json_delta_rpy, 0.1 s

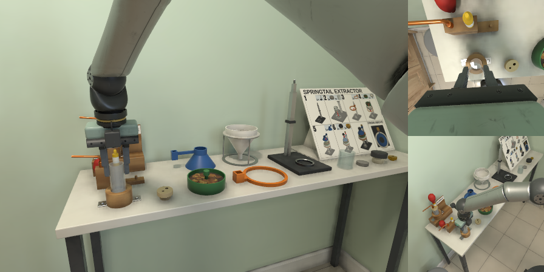R 657 169 89, 10 0 -99, 0 -100 0, 35. Base. Camera 81 143 316, 91 -32 -25, -33 -94 1

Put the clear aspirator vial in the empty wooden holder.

{"arm": {"position": {"x": -0.1, "y": -0.1, "z": -5.3}, "rotation": {"roll": 0.0, "pitch": -0.2, "yaw": 0.0}, "grip": 0.22}}
